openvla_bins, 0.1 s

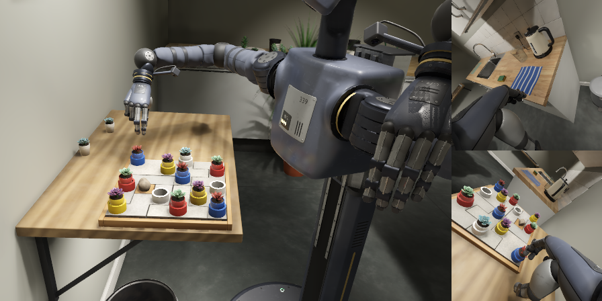R -266 -76 1116, -11 91 39, 3 40 -92, 54, tips 15 12 125, 24 81 125, 6 81 126, -10 40 66, -22 39 59. L 218 37 464, -6 90 43, 63 -30 72, 96, tips 15 12 123, 21 -106 124, 4 -106 125, -13 -107 122, -28 -104 102. Camera 1410, 6 -90 -43

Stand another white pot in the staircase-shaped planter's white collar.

116 121 141 127 139 134 143 128 128 128 128 128 128 128 128 128 128 128 128 128 128 128 128 128 128 128 128 128 255 128 128 128 128 128 128 128 128 128 128 128 128 128 128 128
